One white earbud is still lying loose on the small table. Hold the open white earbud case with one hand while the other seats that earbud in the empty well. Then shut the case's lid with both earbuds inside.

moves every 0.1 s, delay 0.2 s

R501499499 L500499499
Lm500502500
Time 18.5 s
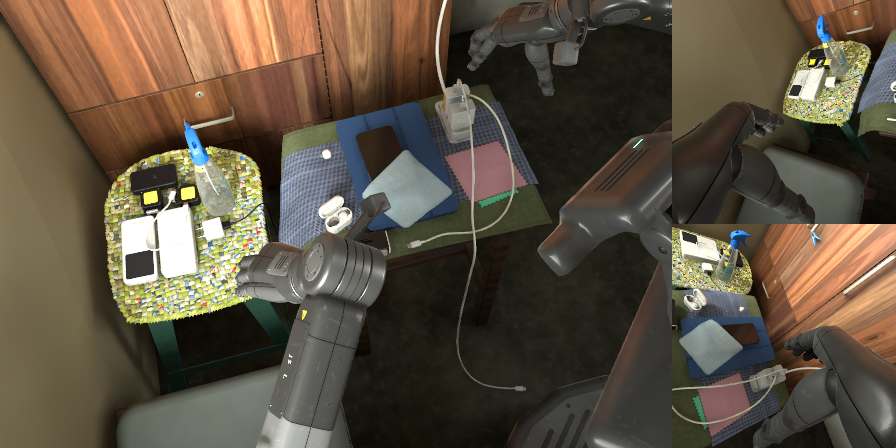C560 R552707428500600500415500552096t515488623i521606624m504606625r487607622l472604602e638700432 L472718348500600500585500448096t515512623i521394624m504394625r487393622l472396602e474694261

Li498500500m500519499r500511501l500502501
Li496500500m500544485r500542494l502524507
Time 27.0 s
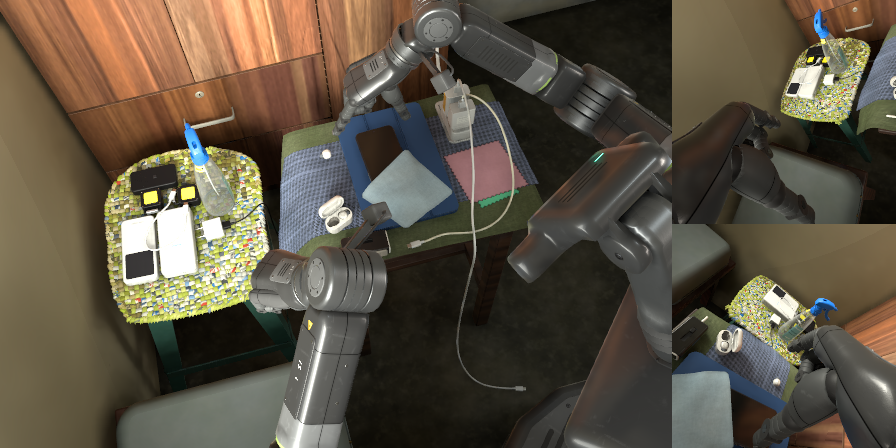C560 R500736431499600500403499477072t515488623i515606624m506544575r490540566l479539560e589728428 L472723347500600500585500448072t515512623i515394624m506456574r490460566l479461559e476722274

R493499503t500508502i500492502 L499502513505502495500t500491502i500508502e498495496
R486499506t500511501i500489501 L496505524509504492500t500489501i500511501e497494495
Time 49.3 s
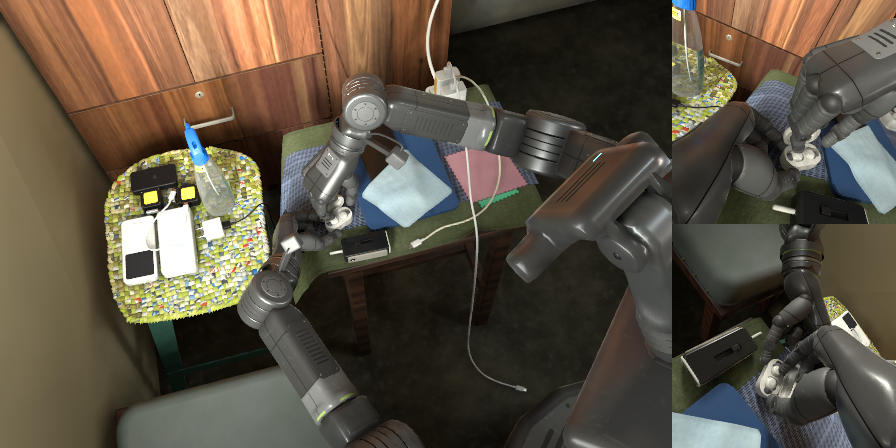C560 R484766408511599504420511441015t515526625i515568626m506543574r490540566l478539560e570736415 L479773403573553544555494417012t515471624i515434625m506455562r490457556l478458551e500749296

R501492499i499500499
R501487499
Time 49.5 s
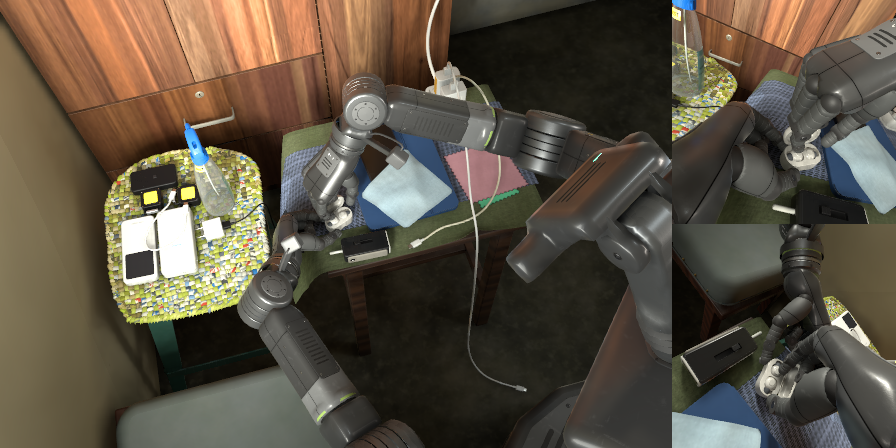C560 R484766409511599504420511441015t515526625i515568626m506543574r490540566l478539560e570736415 L479773403573553544555494417012t515471625i515434625m506455562r490457556l478458551e500749296

R502487499
R502491500
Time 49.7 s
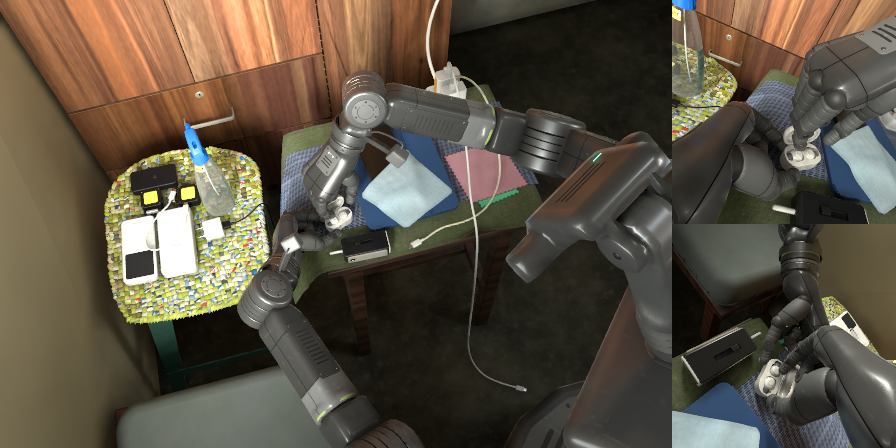C560 R485763409511599504420511441015t515526625i515568625m506543574r490540566l478539560e570735416 L479773403573553544555494417012t515471625i515434625m506455562r490457556l478458551e500749296

R501496499i500501501
hold
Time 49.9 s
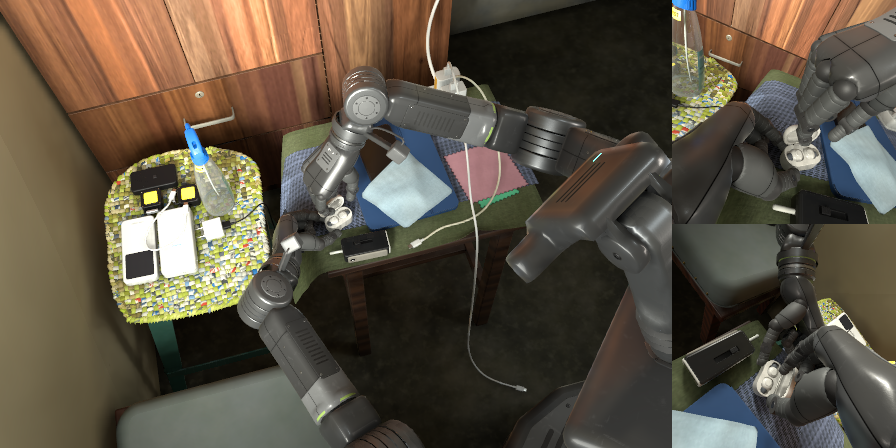C560 R485762409511599504420511441015t515526625i515568625m506543574r490540566l478539560e570734416 L479773403573553544555494417012t515471624i515434625m506455562r490457556l478458551e500749296

hold
hold
R499490503
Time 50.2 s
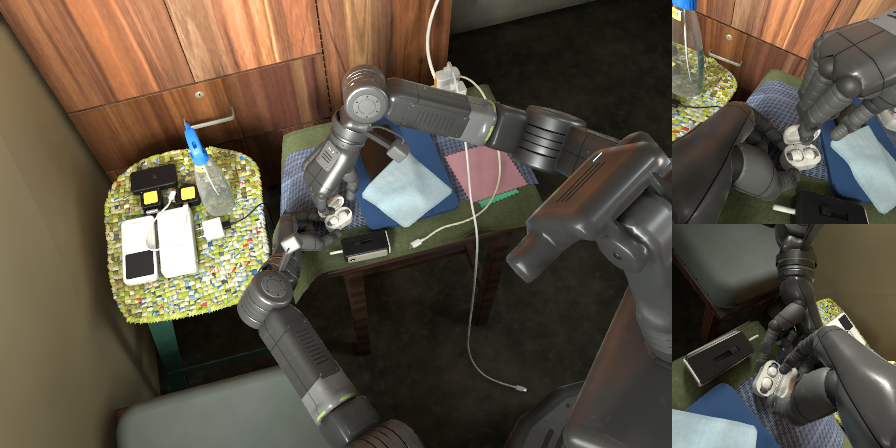C560 R485762409511599504420511441016t515526625i515569626m506543574r490540566l478539560e570734416 L479773403573553544555494417012t515471625i515434625m506455562r490457556l478458551e500749296

R496484508
R491487515500501500500
R488499519
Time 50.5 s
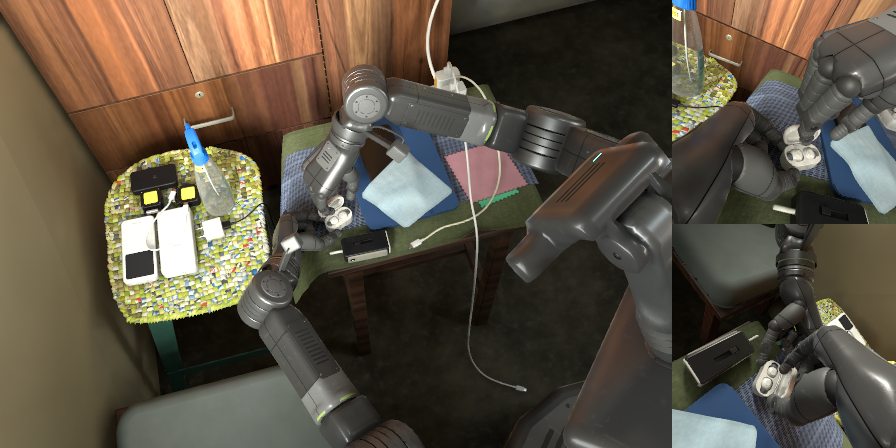C560 R484760410511599504420512441016t515526625i515569626m506543574r490540566l478539560e569732416 L479773403573553544555494417012t515471625i515434625m506455562r490457556l478458551e500749296

R491512516
R497519507500500500500
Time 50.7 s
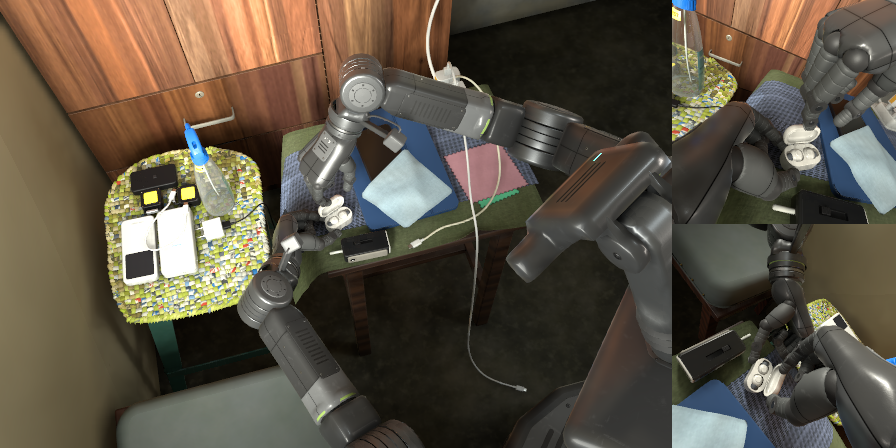C560 R482759414512599503420512442016t515526625i515569626m506543574r490540566l478539560e566730416 L479773403572553544555494417012t515471624i515434625m506455562r490457556l478458551e500749296

R503512497
R506498491e505502503
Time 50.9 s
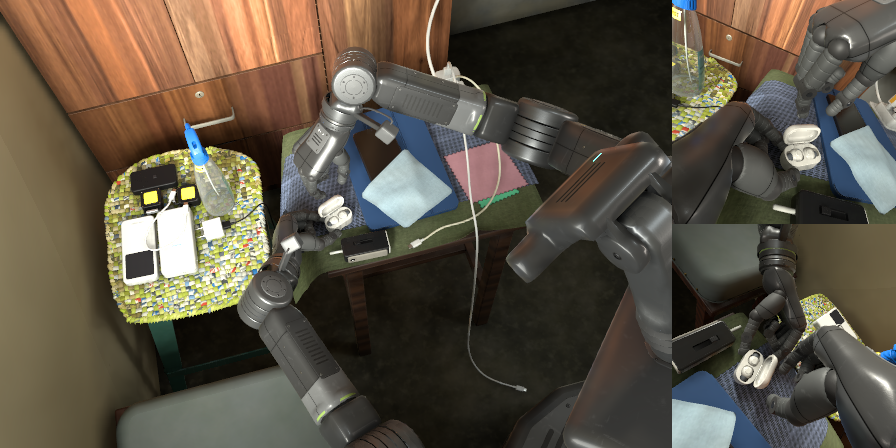C560 R481762416512599503420512442016t515526625i515569626m506543574r490540566l478539560e566730415 L479773403573553545555494417012t515471625i515434625m506455562r490457556l478458551e500749296

R509492488
R510495487
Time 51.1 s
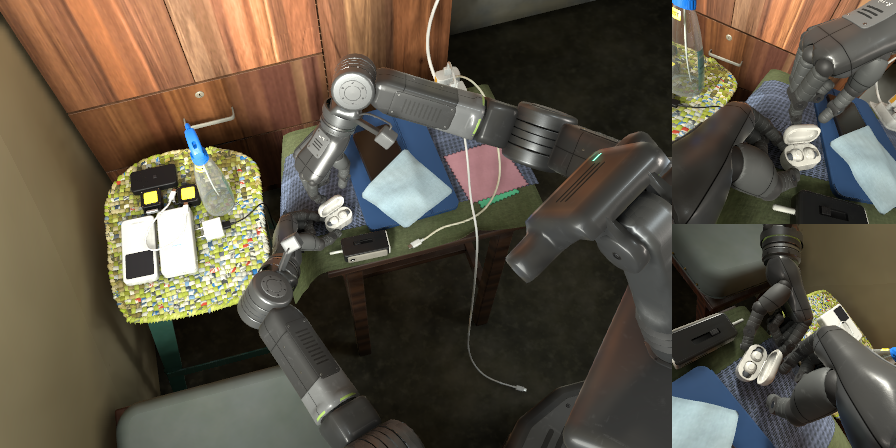C560 R481764415512599503420512442016t515526625i515569626m506543574r490540566l478539560e567731416 L479773403573553544555494417012t515471625i515434625m506455562r490457556l478458551e500749296

R510499488
R509501488
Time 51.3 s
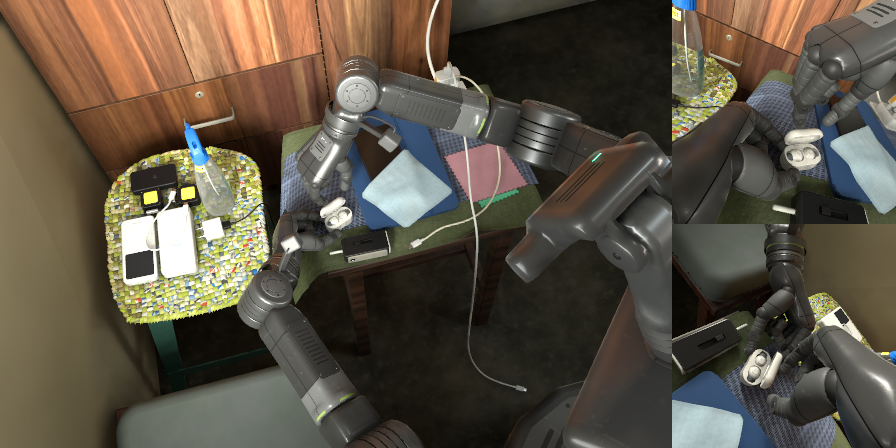C560 R483762413512599503420512442016t515526625i515569626m506543574r490540566l478539560e569732417 L479773403572553544555495417012t515471624i515434625m506455562r490457556l478458551e500749296

R508503490
R506504492
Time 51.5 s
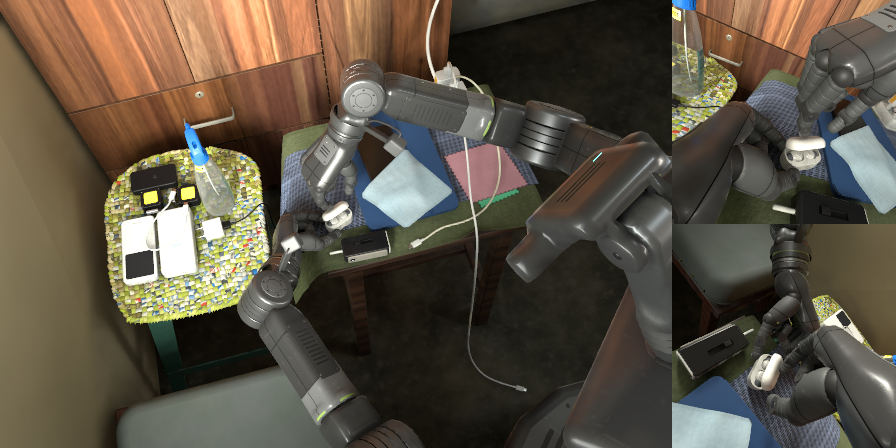C560 R485763410512599503420512442016t515526625i515569626m506543574r490540566l478539560e571733417 L479773403573553544555494417012t515471624i515434625m506455562r490457556l478458551e500749296

R504504495
R502504497
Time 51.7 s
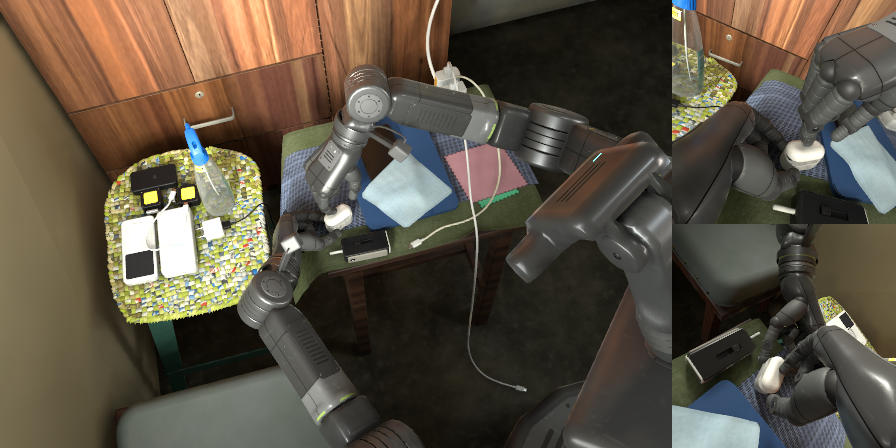C560 R486764408512599504420512442016t515526625i515569626m506543574r490540566l478539560e572735417 L479773403573553544555494417012t515471624i515434625m506455562r490457556l478458551e500749296

R502503498
hold
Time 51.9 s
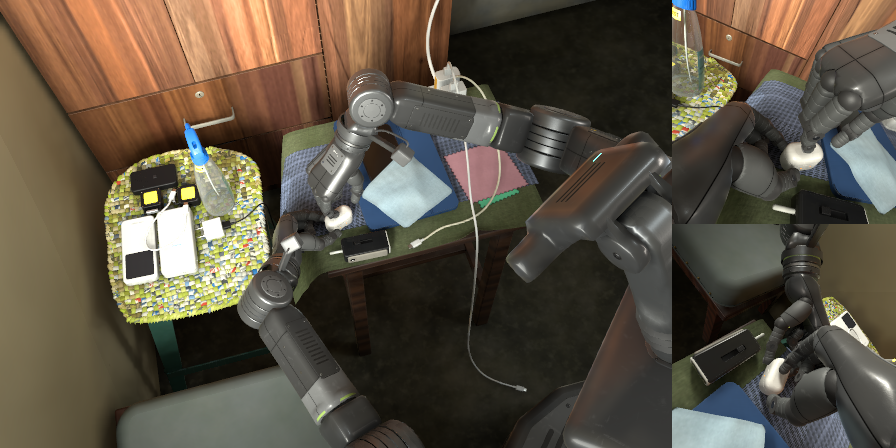C560 R487764408511599503419511442016t515526625i515568626m506543574r490540566l478539560e573735417 L479773403572553544555495417012t514471624i515434625m506455562r490457556l478458551e500749296

hold
hold
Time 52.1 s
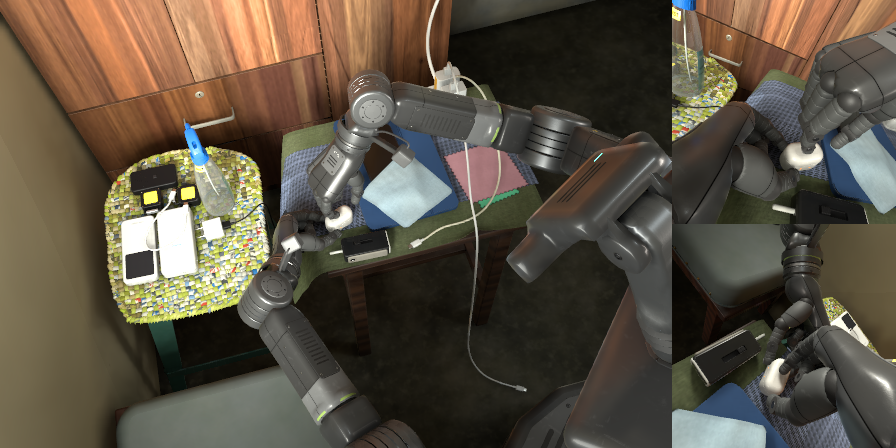C560 R487764408511599503419511442015t515526625i515568626m506543574r490540566l478539560e573735417 L479773403572553544555495417012t514471625i515434625m506455562r490457556l478458551e500749296

R502493500 Lt501496499i501504499
R504483501 Lt499500500i500501500
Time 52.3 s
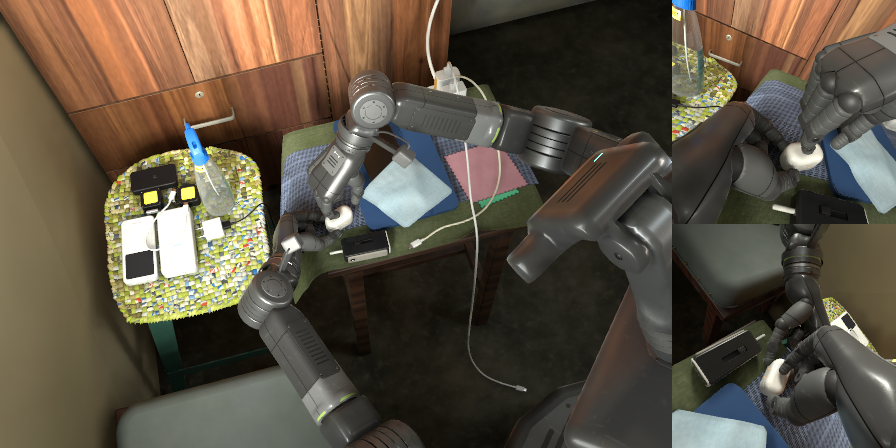C560 R487764408511599503419511442015t515526625i515568626m506543574r490540566l478539560e573735417 L479773403573553545555495417012t514471625i515434625m506455562r490457556l478458551e500749296

R507469504 Lt500501500i500499500
R513461507 Lt500501500i500498500
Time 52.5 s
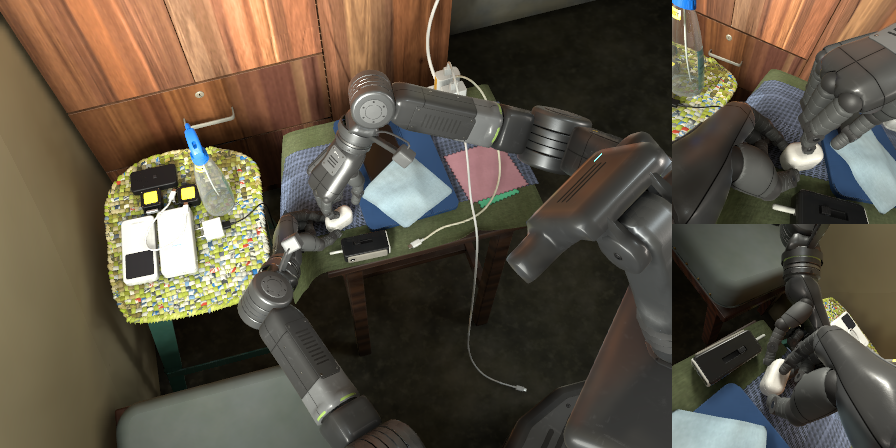C560 R487762408512599503419511442016t515526625i515569626m506543574r490540566l478539560e573735418 L479773403573552545555494417013t514472625i515433625m506455562r490457556l478458551e500749296

R519461511 Lt500502500i500497500
R522466514 Lt500503500i500497500
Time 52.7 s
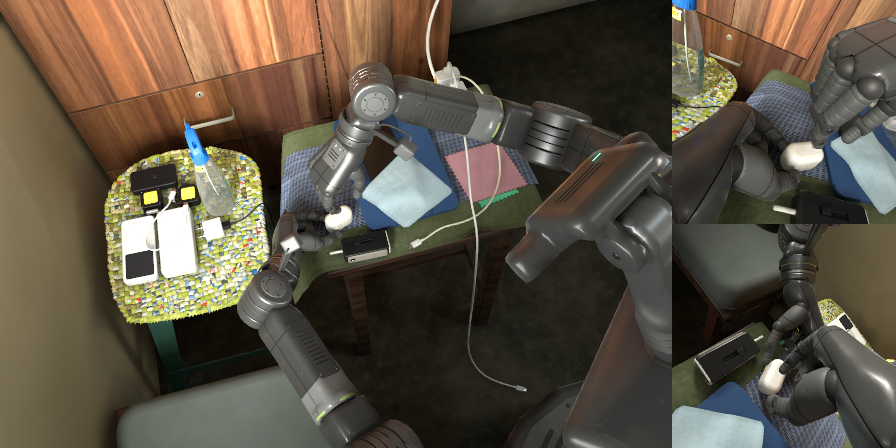C560 R490755409512599503419511442016t515526625i515569626m506543574r490540566l478539560e573732419 L479773403573553544555494417014t514473625i515432626m506455562r490457556l478458551e500749296

R519476512 Lt500507500i500495500m500501504r500502504l500501503
R513485508 Lm500501506r500501504
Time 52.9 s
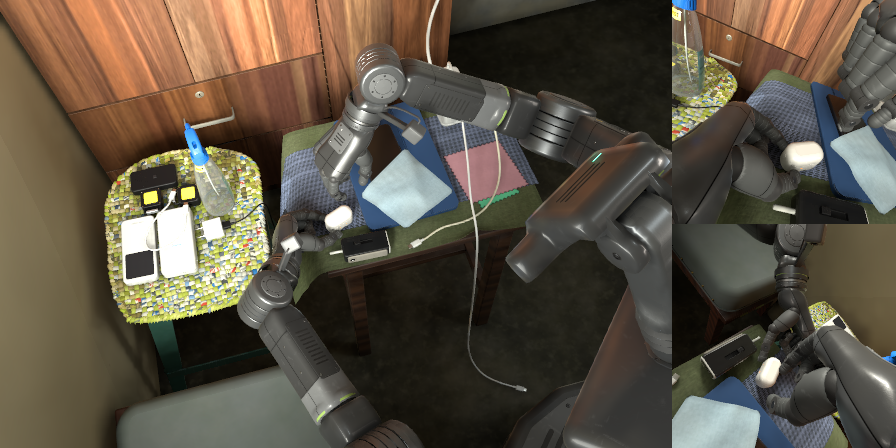C560 R494748412512599503419511442016t515526625i515569626m506543574r490540566l478539560e576730422 L479773403573553544555494417017t514474625i515430626m506455562r490457556l478458551e500749296

R507493503 Lt501504500m500499507r500502507l501502506
Lm500500506l500501504
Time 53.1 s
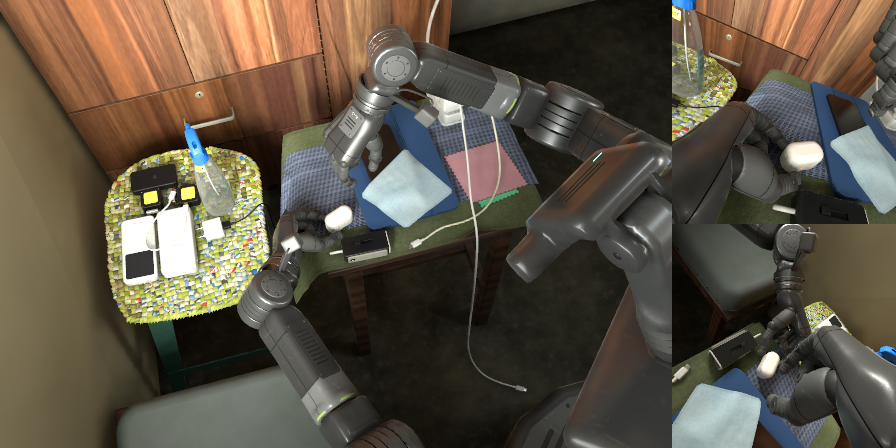C560 R497745414511599503419511442016t515526625i515569626m506543574r490540566l478539560e577728424 L479773403573553544555494417022t514479625i515427626m506456566r490458559l478459553e500749296

Lt501500500m500500505r500500503l500500503
Lm500501504r500500502l500500502
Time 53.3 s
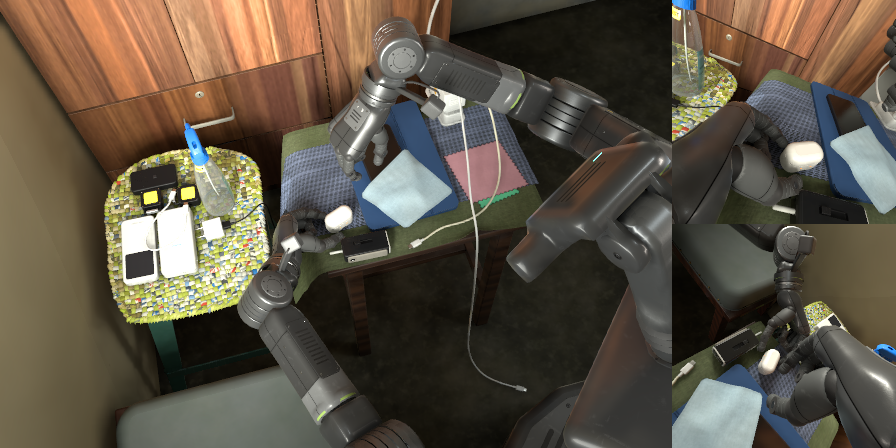C560 R498744414512599503420511442016t515526625i515569626m506543574r490540566l478539560e578728424 L479773403573553544555494417024t514480625i515427626m506456569r490459562l478460556e500749296

Lr500500502
L498496498
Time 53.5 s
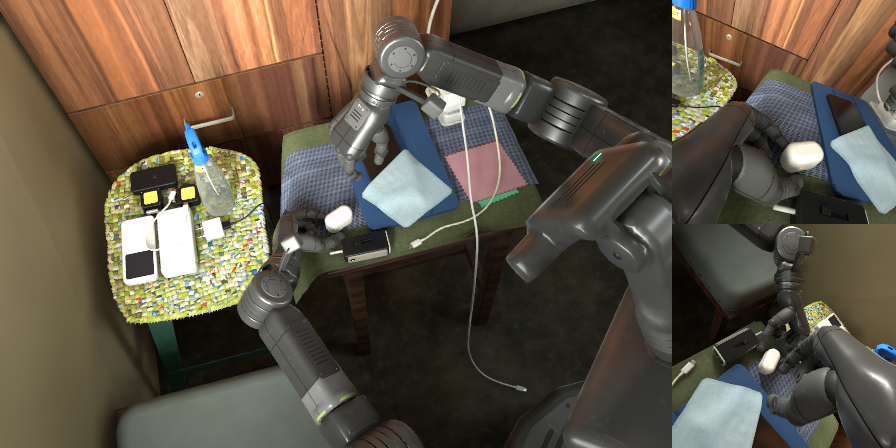C560 R498744414512599503420511442016t515526625i515569626m506543574r490540566l478539560e578728424 L479773403573553544555494417024t515480625i515426626m507456573r490459564l478460557e500749296

L494493495r500500502l501500501
L486486489
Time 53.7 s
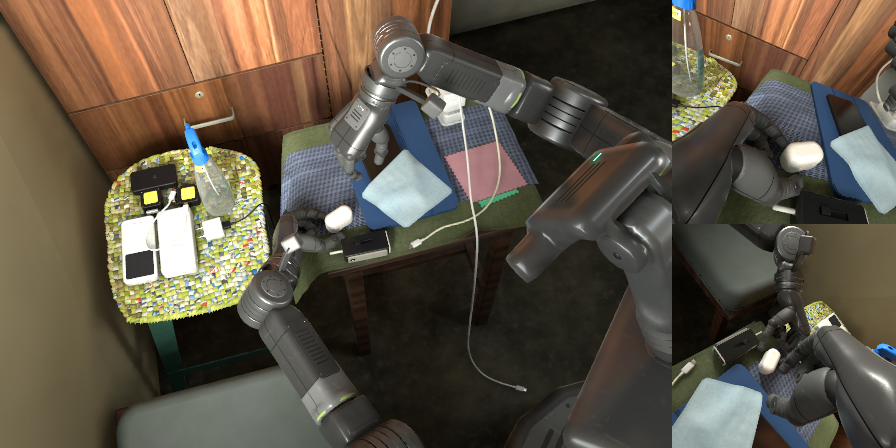C560 R498744414512599503420512442016t515526625i515569626m506543574r490540566l478539560e578728424 L478773403573553544555494417023t515480625i515426626m507457574r490459565l478460558e500749296

L478478483
L472470480
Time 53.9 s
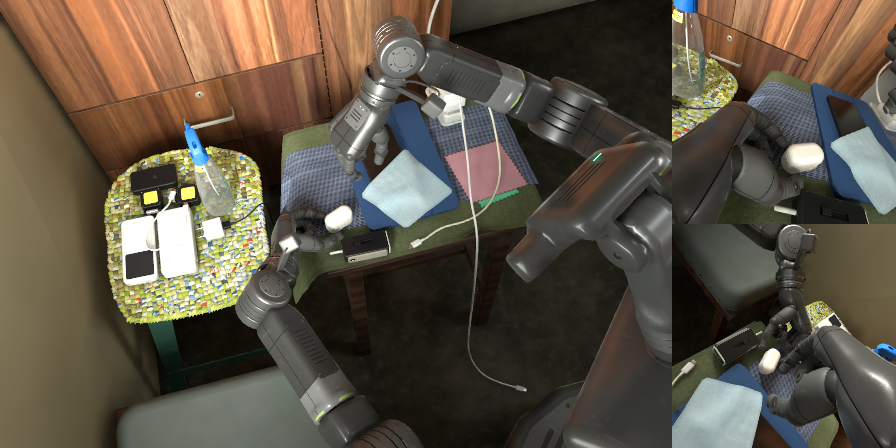C560 R498744414512599503420512442016t515526625i515569626m506543574r490540566l478539560e578728424 L476771401573553544555494417023t515480625i515426626m507457574r490459566l479460559e499748295

L473466481
L477469484
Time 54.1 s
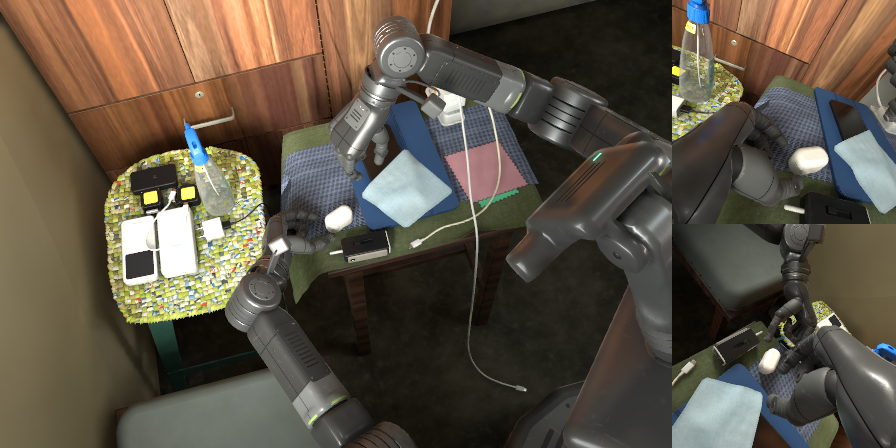C560 R498744414512599503420512442016t515526625i515569626m506543574r490540566l478539560e578728424 L472767398572553545555494417023t515480625i515426626m507457574r490459566l479460559e496745293

L485477489e487484497
L492486493e491489499
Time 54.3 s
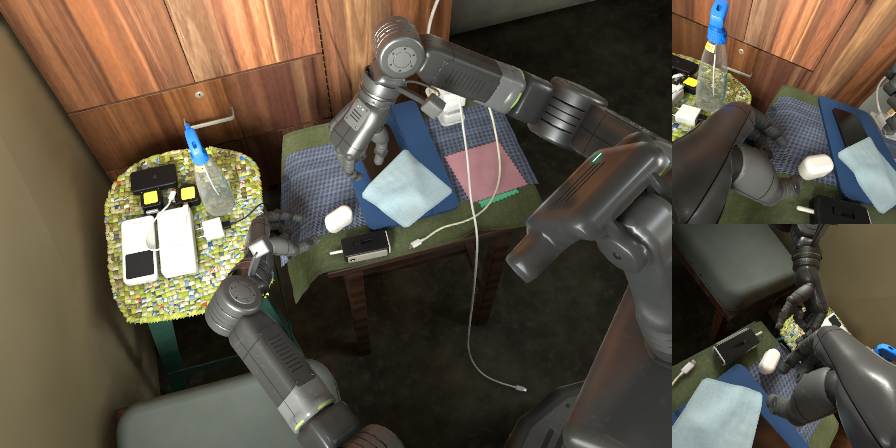C560 R498744414512599503420512442016t515526625i515569626m506543574r490540566l478539560e578728424 L466760395572553545555495417023t515480625i515426626m507457574r490459566l479460559e492742292

hold
hold
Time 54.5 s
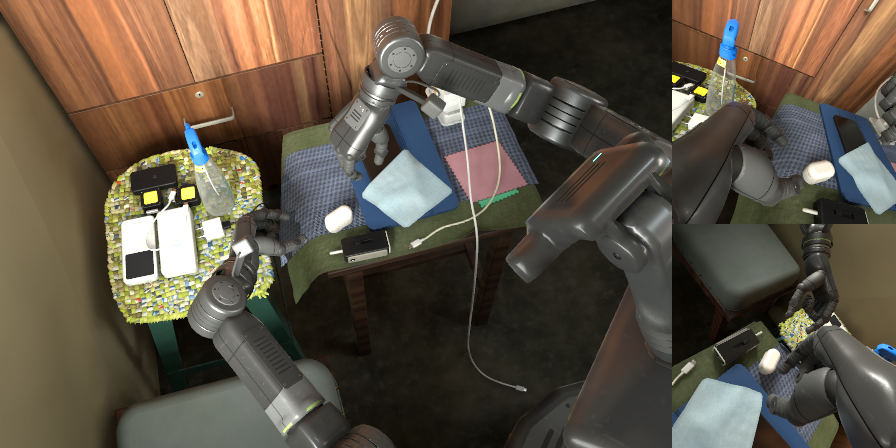C560 R498744414512599503420512442016t515526625i515569626m506543574r490540566l478539560e578728424 L463756393572553544555494417023t515480625i515426626m507457574r490459566l479460559e490740291

hold
hold
